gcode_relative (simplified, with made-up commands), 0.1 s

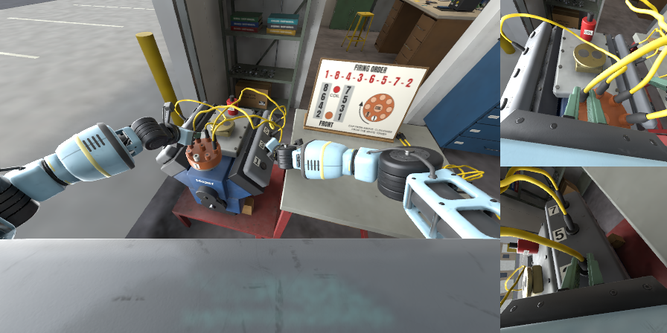R 665 -104 859, 81 13 -57, -35 -66 -66, 15. L 624 216 973, 72 -31 -62, -41 -91 -1, 14. Base. Head 0 52. Camera 110 -2 1416, 62 0 -79, 0 -100 0

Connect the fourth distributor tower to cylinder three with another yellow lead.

T1 G91 G1 X-0.6 Y-1.5 Z1.5 A0.0 B0.0 C0.0 S7.9
T2 G91 G1 X0.0 Y0.2 Z2.0 A0.0 B0.0 C0.0 S0.5
